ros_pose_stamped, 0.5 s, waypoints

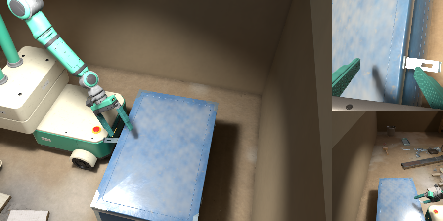R 223 -158 336, 56 -30 -77, -81 -2 -59, 116. Camera 665 -987 1503, -17 64 -75, 97 26 0
pose: {position: {x: 0.2232, y: -0.1582, z: 0.3359}, orientation: {x: -0.638, y: 0.692, z: -0.319, w: 0.113}}
gripper: {position: 0.1156}

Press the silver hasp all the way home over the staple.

pose: {position: {x: 0.2334, y: -0.1772, z: 0.3080}, orientation: {x: -0.637, y: 0.691, z: -0.325, w: 0.107}}
